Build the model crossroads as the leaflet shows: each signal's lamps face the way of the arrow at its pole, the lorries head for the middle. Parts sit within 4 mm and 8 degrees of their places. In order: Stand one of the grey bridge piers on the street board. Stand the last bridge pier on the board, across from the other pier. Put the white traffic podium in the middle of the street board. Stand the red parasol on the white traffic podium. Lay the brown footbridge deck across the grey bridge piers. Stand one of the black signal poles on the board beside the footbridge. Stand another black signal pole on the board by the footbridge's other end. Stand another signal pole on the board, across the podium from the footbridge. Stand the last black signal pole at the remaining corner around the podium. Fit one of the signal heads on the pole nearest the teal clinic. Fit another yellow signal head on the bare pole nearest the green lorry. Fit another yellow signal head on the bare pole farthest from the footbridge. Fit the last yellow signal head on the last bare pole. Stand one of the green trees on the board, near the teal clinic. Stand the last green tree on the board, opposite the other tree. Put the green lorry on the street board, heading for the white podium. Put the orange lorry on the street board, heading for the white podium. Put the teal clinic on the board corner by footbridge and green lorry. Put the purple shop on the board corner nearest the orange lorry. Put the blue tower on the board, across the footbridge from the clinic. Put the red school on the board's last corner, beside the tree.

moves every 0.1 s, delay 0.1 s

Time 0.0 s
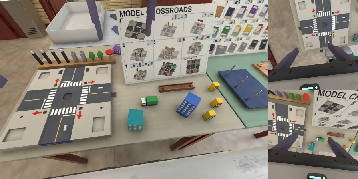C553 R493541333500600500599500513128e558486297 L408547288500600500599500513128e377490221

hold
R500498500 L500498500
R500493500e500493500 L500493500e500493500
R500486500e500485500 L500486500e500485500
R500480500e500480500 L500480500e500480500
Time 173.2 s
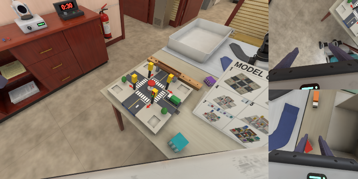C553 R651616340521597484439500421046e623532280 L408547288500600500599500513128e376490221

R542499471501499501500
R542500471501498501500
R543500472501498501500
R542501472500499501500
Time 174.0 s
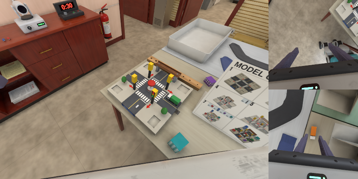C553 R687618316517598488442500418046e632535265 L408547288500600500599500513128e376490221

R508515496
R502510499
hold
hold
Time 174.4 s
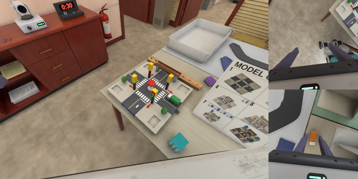C553 R690624313517598488443500418046e631537267 L408547288500600500599500513128e376490221

hold
R500508500
R501517499
R501517500
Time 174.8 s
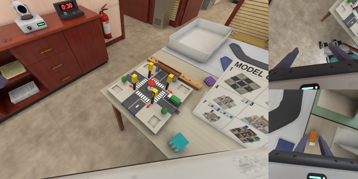C553 R690626313517598488443500418046e631538267 L408547288500600500599500513128e377490221

R500513500500499499460
R500507500500500499460
R500503500500500500460
R500501501
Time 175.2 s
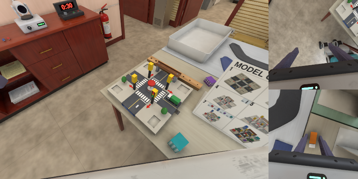C553 R690631313518598488443500418046e630541269 L408547288500600500599500513128e376490221

R500500500500500500463
hold
hold
hold
hold
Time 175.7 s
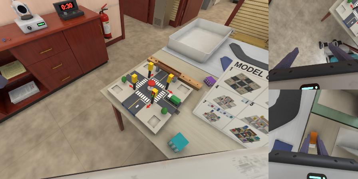C553 R690631313517598488443500418025e630541269 L408547288500600500599500513128e376490221

hold
R500493500
R500485501
R498475502
R495466503500501500500
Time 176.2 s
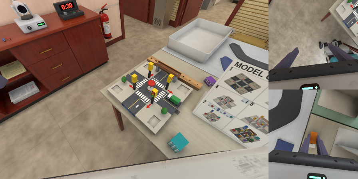C553 R690626313518598488443500418025e630539268 L408547288500600500599500513128e376490221

R488460508500504500500
R480459515500506500500
R471468522499508500500e497487507 Le500500499
R463478528499510501500
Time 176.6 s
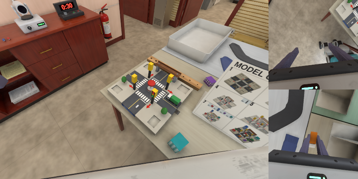C553 R684609319517598488438501422025e633533264 L408547288500600500599500513128e377489221

R459486532500511501500
R458492532500511500500
R458493532500511500500
R458493532500511501500
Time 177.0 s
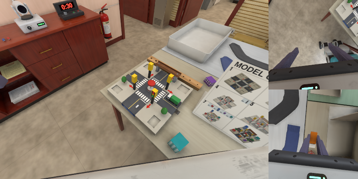C553 R666603332514598484425500433025e629530272 L408547288500600500599500513128e377489221

R458493532500512501500
R457494532500512500500
R456493530500511500500
R455492527500512500500
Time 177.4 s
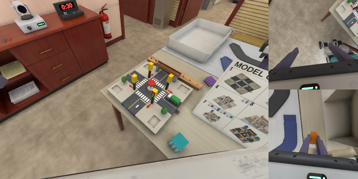C553 R646600346511598482415500448025e620529285 L408547288500600500599500513128e377489221

R453492522500513500500
R451492517501513500500
R449492510501513500500
R448492504500514501500
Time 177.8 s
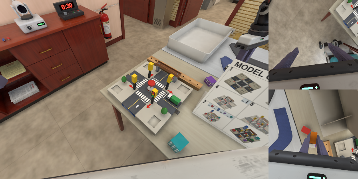C553 R625597355508598481406501466025e611527293 L408547288500600500599500513128e377489221

R448491498500514501500e499492501
R448491493500514501500e502491498
R449492488500514501500e504492496
R450492484500514501500
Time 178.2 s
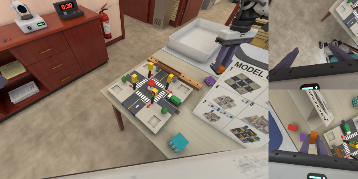C553 R602593354503598480401501487025e611524293 L408547288500600500599500513128e377489221

R450492483499513501500
R450492482499513501500
R450492482500513501500
R450492483500514501500
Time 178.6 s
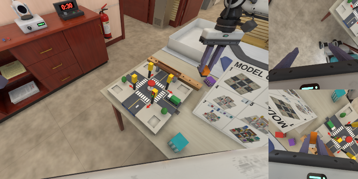C553 R580590346499598480400501507025e612522292 L408547288500600500599500513128e377489221

R450492483499514501500
R450492483499513501500e490492507
R450492482500513500500e489491507
R450492482500513500500e487491508
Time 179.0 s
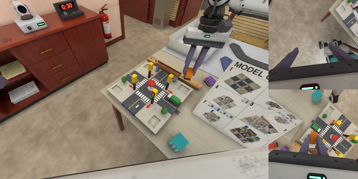C553 R557586338495598480404500527025e610519294 L408547288500600500599500513128e377489221

R450492483500513501500
R450492483500514501500
R450492483499514501500
R450492483499513501500
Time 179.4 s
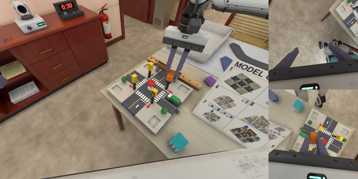C553 R535583330491598482411500546025e603515298 L408547288500600500599500513128e377489221

R450494483500513501500
R452499483500513500500
R458514485500511500500e474497511
R465531488500509501500e479505510
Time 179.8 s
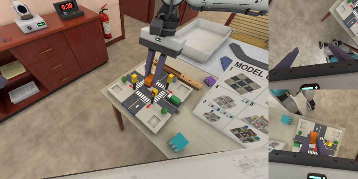C553 R513582323488598484422501563025e592512303 L408547288500600500599500513128e377489221

R476544492500507501500
R485550495500504501500
R491552497500502501500
R495550499501502500500
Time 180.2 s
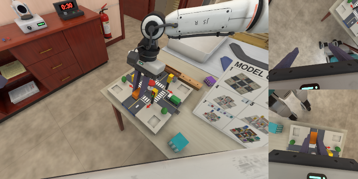C553 R503601319486598484428501569025e583517307 L408547288500600500599500513128e377489221

R498542500
R500533500
R500522500
R500513500
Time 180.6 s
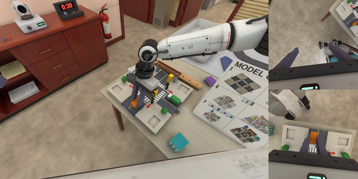C553 R502619319486598485429500570025e580527310 L408547288500600500599500513128e377489221

R500506500500500500500
R500502500
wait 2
R500499499
R500499499499500501500
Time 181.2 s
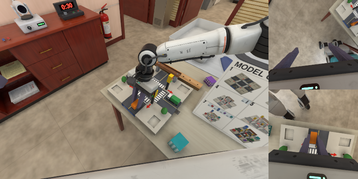C553 R502621319486598485429500570025e580529310 L408547288500600500599500513128e377489221

R499500499
R499502499
R500504500
R501505500
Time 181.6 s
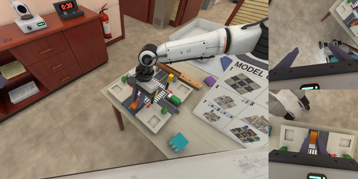C553 R502621319485598485429500570025e580529310 L408547288500600500599500513128e377489221

R500505500
R500505500
R500506500
R500505500
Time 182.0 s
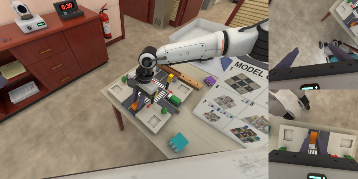C553 R502624319485598485429500570025e580530310 L408547288500600500599500513128e377489221

R500504500
hold
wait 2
R500500500500500500500
hold
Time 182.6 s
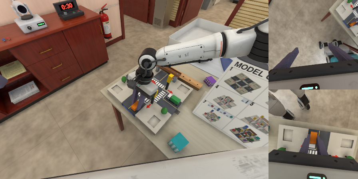C553 R502625319485598485429500570025e579531310 L408547288500600500599500513128e377489221

hold
hold
R500500500500500500515
hold
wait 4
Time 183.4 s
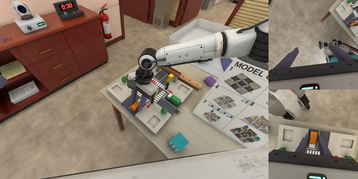C553 R502625319485598485429500570040e579531310 L408547288500600500599500513128e377489221

R500498500
R500492500
R502485498500499500500
R507481493499494501500
R515481485498487501500
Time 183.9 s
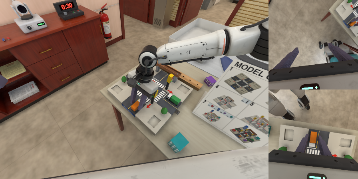C553 R502621318485598485428500570040e580529310 L408547288500600500599500513128e377489221

R524487477498479501500
R529493471497473502536
R531496469496471502500
R532497469496472501500
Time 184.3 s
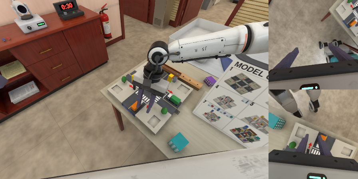C553 R512615309488597478411499545040e589527307 L408547288500600500599500513128e377489221

R532498469496472500500
R532498469496471499500
R532498469496471499500
R532498470496472499500e510496494
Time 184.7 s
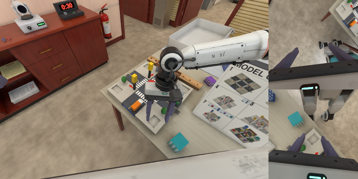C553 R526614295499595470400500503076e597527303 L408547288500600500599500513128e377489221

R532498470496472499500
R531499471496473499500
R527501476497477498500
R521504481498482498500
